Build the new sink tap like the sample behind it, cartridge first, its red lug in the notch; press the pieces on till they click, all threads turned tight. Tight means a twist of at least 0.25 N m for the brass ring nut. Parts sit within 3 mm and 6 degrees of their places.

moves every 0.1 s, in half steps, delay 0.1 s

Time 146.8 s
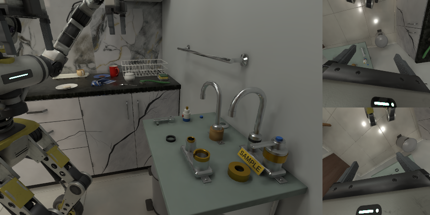C523 R411514374500600500520500598110e362477325 L451503463500600500520500598110e399481500

hold
B503500502
B511500507
B523500513
B534501519
B543501525
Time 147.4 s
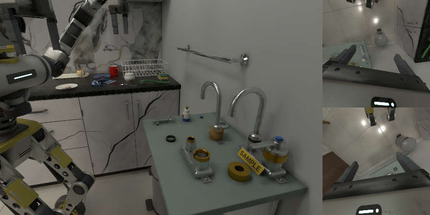C523 R419513375500600500518500598110e369477324 L456503465500600500518500598110e402481501

B551501530
L501500502 B558502534
B562502537
B565502538
R501500502 B565502538
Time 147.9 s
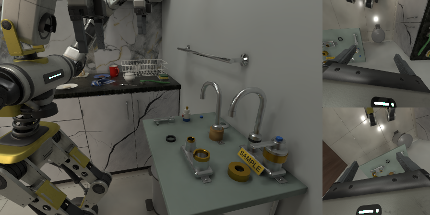C523 R454514381500600500505500600110e408477324 L480503475500600500505500600110e420481504

B564503538
B561502536
B556502533
B548501529
B540501524
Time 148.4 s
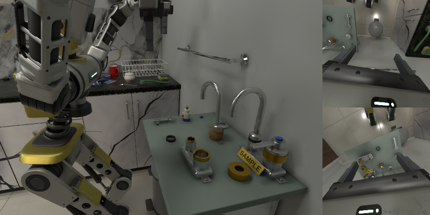C523 R492514393500600500492500600110e455477331 L504503489500600500491500600110e442481510

B530501518
R496500497 L499500498 B520500511
B509500505
R496498497
hold
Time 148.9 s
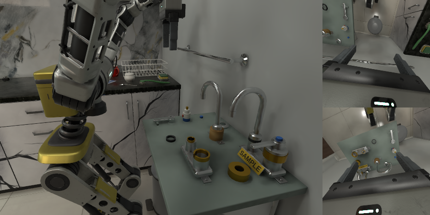C523 R505514398500600500487500599110e475477335 L513504495500600500487500599110e451481513

hold
hold
R506498508500504500460
R511500519500510500460
R522522534500512500460
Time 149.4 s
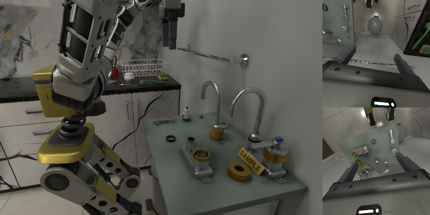C523 R505513399500600500489500599095e474477336 L512503495500600500487500599110e450481513

R534546548500514500470
R537568556500512500500e533504547
R537586556500510500500e535510546
R535596552500508500500e538516544
R534598550500506500500e541522545
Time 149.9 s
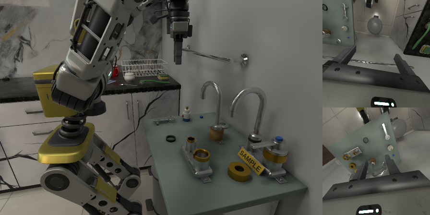C523 R514530413500600500500500600050e482478346 L512503495500600500487500599110e450481513

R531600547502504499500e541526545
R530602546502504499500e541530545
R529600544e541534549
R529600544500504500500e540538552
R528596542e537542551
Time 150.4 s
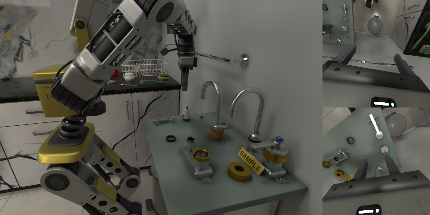C523 R523558425499600500504500600050e493486360 L512503495500600500487500599110e450481513

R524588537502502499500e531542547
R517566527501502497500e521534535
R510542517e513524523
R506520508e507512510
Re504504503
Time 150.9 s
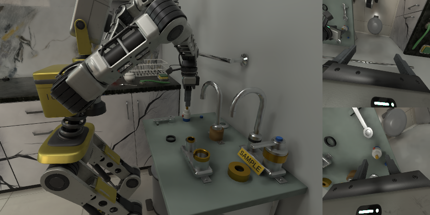C523 R528576433500600500506500600050e501496371 L512503495500600500487500599110e450481513

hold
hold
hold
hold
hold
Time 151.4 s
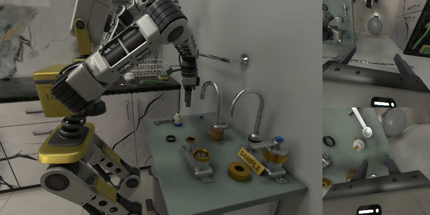C523 R528576433500600500506500600050e501496371 L512503495500600500487500599110e450481513

hold
R494492492500490500500
R483486482500480500500
R465492463500466500500
R450500450500456500500
R455506455501464502500e491486453
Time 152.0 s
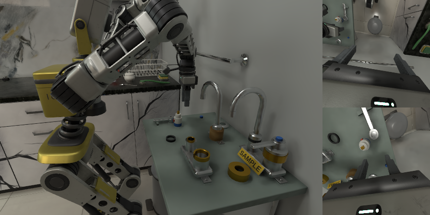C523 R524575429500600500491500600050e500494366 L512503495500600500487500599110e450481513

R470508468501478502500
R486506484498488501500
hold
hold
R498500501
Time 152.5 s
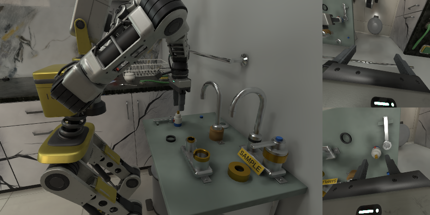C523 R517576422500600500471500596050e499492358 L512503495500600500487500599110e450481513

hold
R500510500
R500520500
R500534500
R500542500
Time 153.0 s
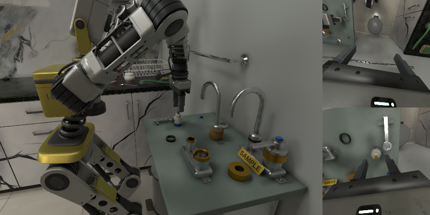C523 R517578422500600500472500596050e500493359 L512503495500600500487500599110e450481513

R499536498
R499526498
R500514500
hold
hold
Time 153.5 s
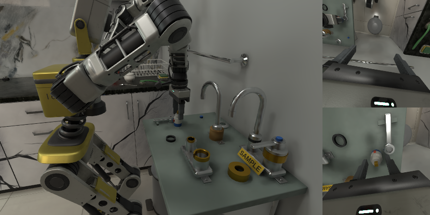C523 R517586422500600500472500596050e502496360 L512503495500600500487500599110e450481513

hold
R500500500500502500460
R500500500500502500460
R500500500500500500460
R500500500500500500477
hold
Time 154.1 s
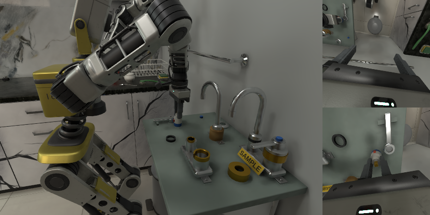C523 R517586422500600500472500596022e502496360 L512503495500600500487500599110e450481513

hold
R500490500
R499476498e490486493
R503458483e483478477
R507442457
R509438430500502500500
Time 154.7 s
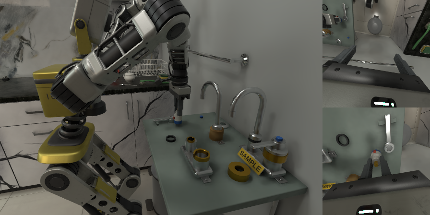C523 R517581420500600500472500596022e500494358 L512504495500600500487500599110e450481513

R513446410
R516458398500504500500
R516470393
R515478389498502501500e473538395
R516484389498504501500e472552398
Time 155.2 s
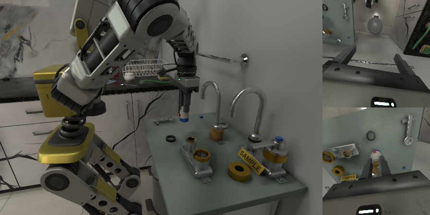C523 R520568396500600501475499597022e491492332 L512503495500600500487500599110e450481513

R516492389e467558405
R516498389498504501500e460560415
R517504390e461564426
R517510395498502501500e461564436
R512514413498502501500
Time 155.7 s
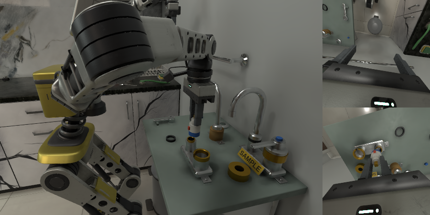C523 R524566365500600501477499597022e481508307 L512504495500600500487500599110e450481513

R510512440
R506506466497502499500
hold
hold
hold
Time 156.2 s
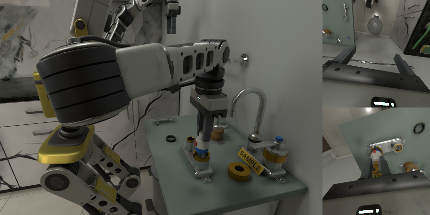C523 R526568351499600500479500598022e476516300 L512503495500600500487500599110e450481513

R501510502500502500500
R503520501
R503526501
R501528502
R500528500e505518497
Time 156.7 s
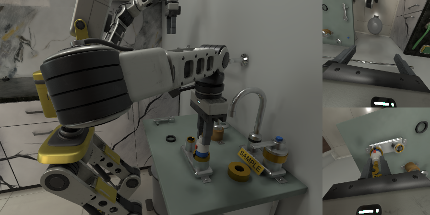C523 R526572351499600500480500598022e476517300 L512503495500600500487500599110e450481513

R500528500
R500526500
R500520500
R500510500
hold
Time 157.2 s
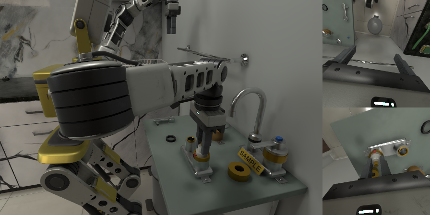C523 R526579351499600500480500598022e477521299 L512503495500600500487500599110e450481513

R500504500
hold
R500504500500500500540
R500504500500500500540
R500502500500500500530
hold
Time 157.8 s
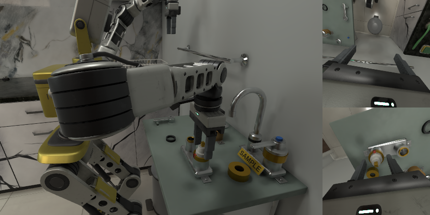C523 R526579351500600500480500598062e477521299 L512504495500600500487500599110e450481513

hold
hold
R500498500
R500482500500502500500
R503464496502510499500
R511450490505540496500
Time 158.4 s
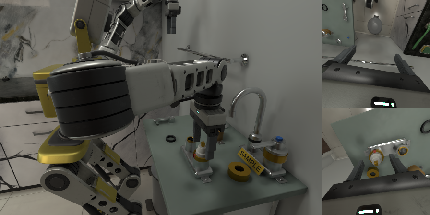C523 R526577351500600500481500598073e477520299 L512503495500600500487500599110e450481513

R518446481506572493500
R523456474509590491500
R527472472512598492500e480500490
R529484471514600493500e480502490
R529490473519600493500e482510489
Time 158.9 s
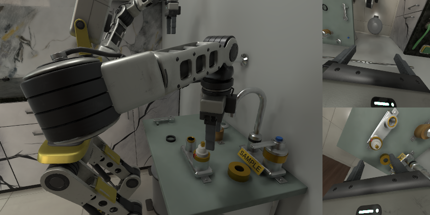C523 R532566345508600505553491584073e473520297 L512504495500600500487500599110e450481513

R529498473520600495500e483514488
R531508477522600496500e489514492
R532522487524600500500e492514493
R532536498525598502500
R532548507526598503500
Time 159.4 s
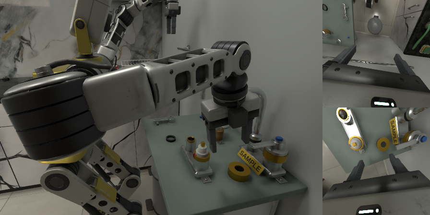C523 R540568340520597513598480503073e469523294 L512503495500600500487500599110e450481513

R532554512529598504500
R533560518531596505500
R530562521530588508500
R522550518523568507500
R515534513515544504500e513514505
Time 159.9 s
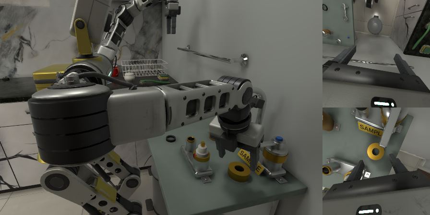C523 R549584344527595518565495424073e473526295 L512503495500600500487500599110e450481513

R508518507507522501500e504514500
hold
hold
hold
R505514502
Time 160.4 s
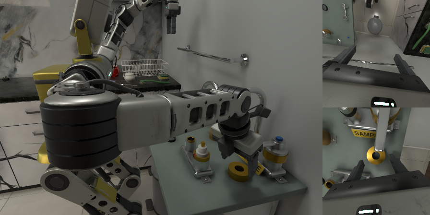C523 R550587345529594518553500415073e474528296 L512503495500600500487500599110e450481513

R510530507
R513538509
R512534507
R506522504
hold
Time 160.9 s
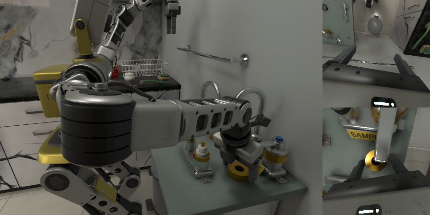C523 R553595347529594518553500415073e478529298 L512503495500600500487500599110e450481513

hold
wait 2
R500500500500500500460
R500500500500500500460
R500500500500500500460
R500500500500500500490
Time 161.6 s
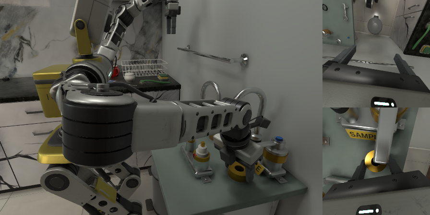C523 R553595347529594518553500415057e478529298 L512503495500600500487500599110e450481513

R500498500500500500490
R496486497500500500490
R490468493
R478444490500492500500
R466426485496482502500
R455418479492466502500
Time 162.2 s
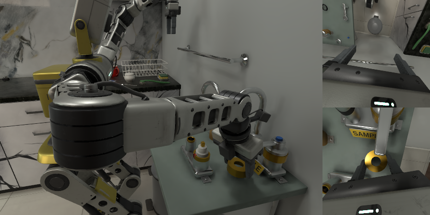C523 R551588345529594519555500417057e475529296 L512503495500600500487500599110e450481513

R444418480490448502500
R434424482491432504500
R431434490492420506500
R440458508496414506500e496490500
R450480525502414510500e510480507
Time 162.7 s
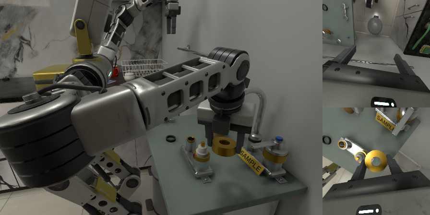C523 R535567341516596523589496455057e466529292 L512503495500600500487500599110e451481513

R465500538506414508500
R476512544509418505500
R486514535510436502500
R493510523509458500500
R499504512506478499500
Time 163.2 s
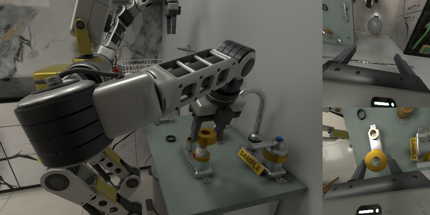C523 R526567350490595530596501528057e471526295 L512504495500600500487500599110e450481513

hold
hold
hold
R497514499
R497528499
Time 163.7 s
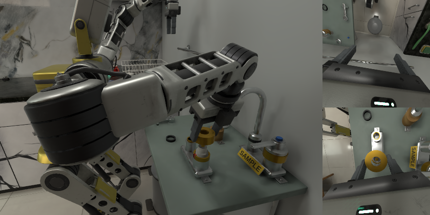C523 R526568352488594532593499538057e473526296 L512503495500600500487500599110e450481513

R500534500
R500532500
R500532500
R500532500
R500530500
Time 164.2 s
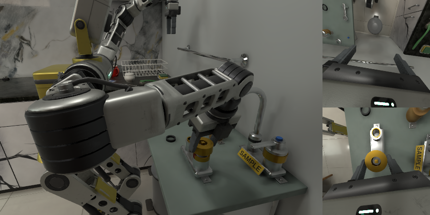C523 R526577352488594532593499537057e472528295 L512503495500600500487500599110e450481513

R500524500500504500500
R500514500500530500500
R500504500500558500500
R500502500500582500500
R500502500500598500500
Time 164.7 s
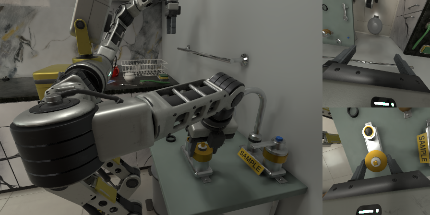C523 R526581352498594534600499508057e469531293 L512503495500600500487500599110e450481513

R500502500500606500500
R500502500500606500500
R500502500500604500500
R499502498500602500500
R499502498500602500500e516482506 Le498500501
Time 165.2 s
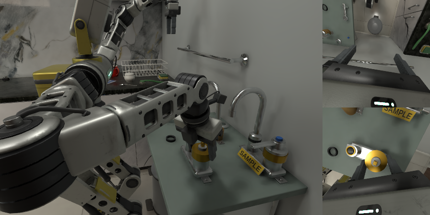C523 R527581352527594521563500422057e460535290 L512503495500600500487500599110e450481513

R499502498500602500500
R499502498500604500500
R499502498501606502500
R499502498501606502500
R499502498500606500500e567458544
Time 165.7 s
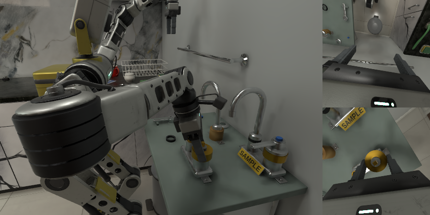C523 R527581351533594490471500404057e470528294 L512503495500600500487500599110e450481513

R499502498500606500500
R497502499500608500500
R497502499500608500500e549478543
R497502499500604500500
R497502499500592500500
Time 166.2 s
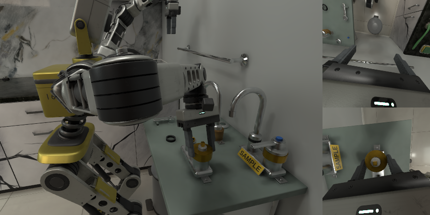C523 R526581351509594467404500474057e486520305 L512503495500600500487500599110e450481513

R498502501500578500500
R500502500500548500500
R500502500500518500500
hold
hold
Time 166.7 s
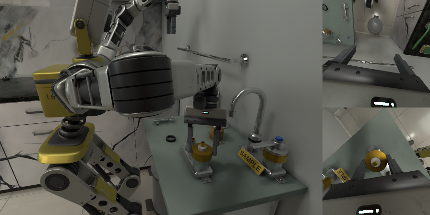C523 R526581351492594467402500521057e491519310 L512503495500600500487500599110e450481513

R500502500500498500516
hold
hold
R500500500
R500500500502488499500
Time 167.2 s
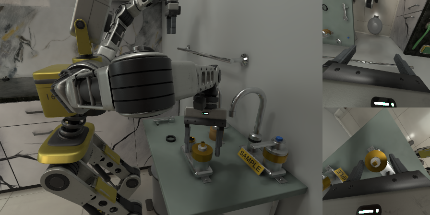C523 R526582351493594467402500521073e491519310 L512503495500600500487500599110e450481513

R502500499508460498500e482498484
R502500499513432500500
R500500500517410503500
R501500502518398505500
R501500502514392507500
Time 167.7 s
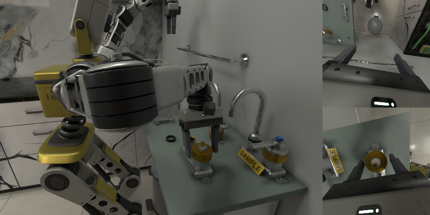C523 R526582351508597477406500465073e484521304 L512503495500600500487500599110e450481513

R501500502508390507500e461520469
R501500502504390505500
R500500500501390502500
R500500500500390500500e470514483
R501500502500390500500
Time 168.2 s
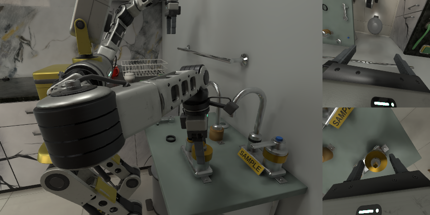C523 R526582351517598497483500402073e474527296 L512503495500600500487500599110e450481513

R501500502500390500500
R500502500500388500500
R498500501500388500500
R498500501500390500500e501494502
R500500500500390500500
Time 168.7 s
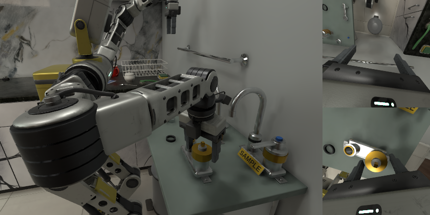C523 R526582352511598514577501436073e469531293 L512503495500600500487500599110e450481513

R500500500500388500500
R498502501500388500500
R498500501499390498500
R498500501500390500500
R497500499500390500500e531490519
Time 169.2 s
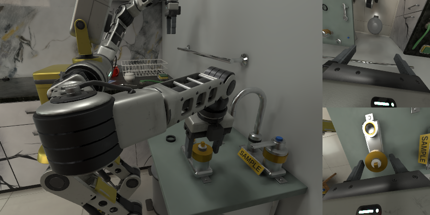C523 R526582352494599516594500534073e473529296 L512503495500600500487500599110e450481513

R499500498500390500500
R499500498500390500500
R499500498500390500500e527488520
R500500500500390500500
R500498500500390500500
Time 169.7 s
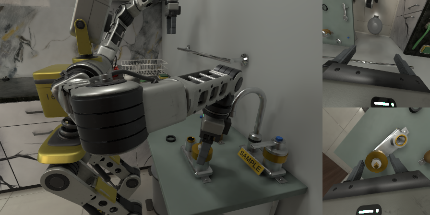C523 R526582351483598503518500598073e481527300 L512504495500600500487500599110e450481513

R501500497500394500500
R501500497500410500500
R500500500500434500500e504494505
R500500500500466500500
hold
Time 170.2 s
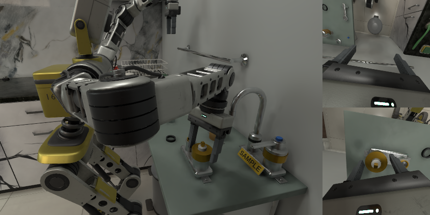C523 R526582351486598490442500581073e485526303 L512503495500600500487500599110e450481513

hold
R500502500500532500460
R501502502500566500460
R499500503502590499460
R501500502502604499490e483500488
